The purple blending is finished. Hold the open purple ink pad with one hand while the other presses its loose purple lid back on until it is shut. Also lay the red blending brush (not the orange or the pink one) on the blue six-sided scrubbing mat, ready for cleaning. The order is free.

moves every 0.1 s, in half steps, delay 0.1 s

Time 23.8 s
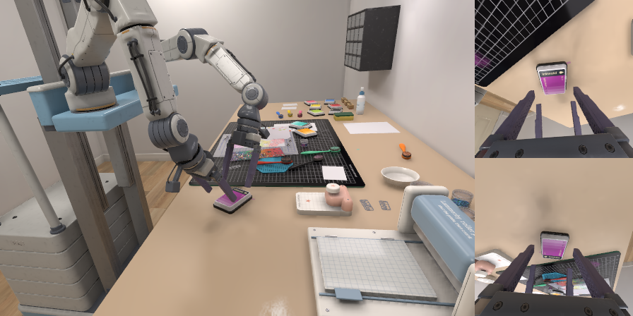C523 R480586403532587539422501563080e439461397 L492584417470588463577500436080e464488483

R478426478 L518426524
R488456486 L511456515
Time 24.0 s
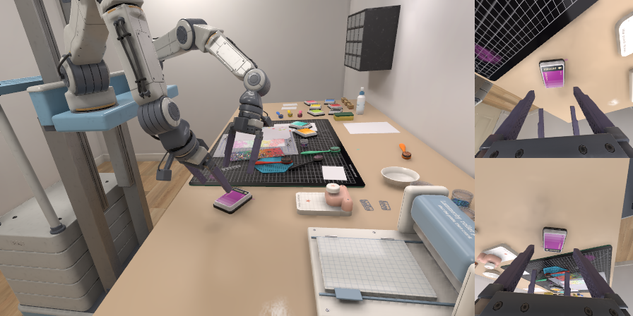C523 R478578400532587539422501563080e435456399 L494576419470588463577499436080e464483485

L504478507
hold
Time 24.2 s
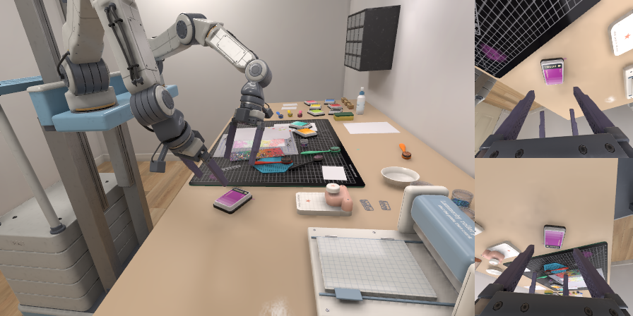C523 R477575399532587539422501563080e433455399 L494573420470588463577500436080e464482486

hold
hold
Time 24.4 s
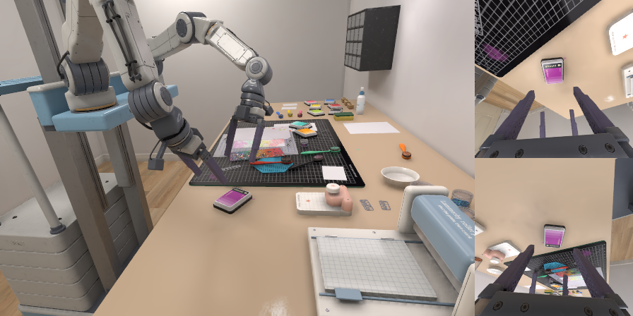C523 R477574399532587539422500563080e433455399 L494572421470588464577500436080e464482486

hold
hold
